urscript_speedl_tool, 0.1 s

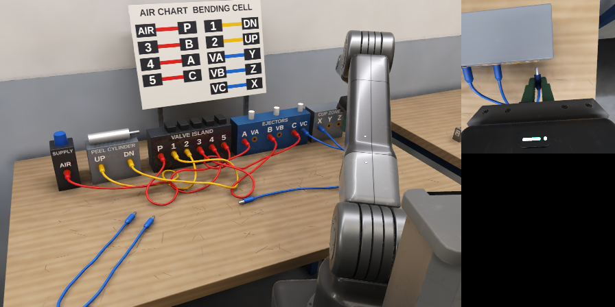R 401 579 1265, -10 96 24, 92 0 40, 12. Base. Camera 642, 1 48 88, 100 -2 0

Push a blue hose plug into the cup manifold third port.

speedl(in_tool([0.011, 0.003, 0.003, -0.01, 0.00, 0.04]), a=5)
rq_move(254)
set_base([0.000, 0.000, 0.00])
